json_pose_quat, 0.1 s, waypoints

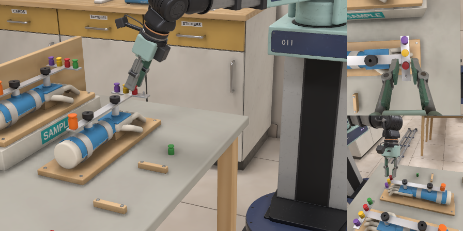R 596 -343 115, 0 -44 -90, -100 1 0, 24. Camera 1678 291 516, -84 -41 -37, -43 90 -2
{"arm": {"position": [0.596, -0.343, 0.115], "rotation": [0.159, 0.686, -0.692, 0.160], "gripper": 0.024}}

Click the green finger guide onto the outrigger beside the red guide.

{"arm": {"position": [0.633, -0.277, 0.121], "rotation": [0.149, 0.726, -0.649, 0.169], "gripper": 0.027}}
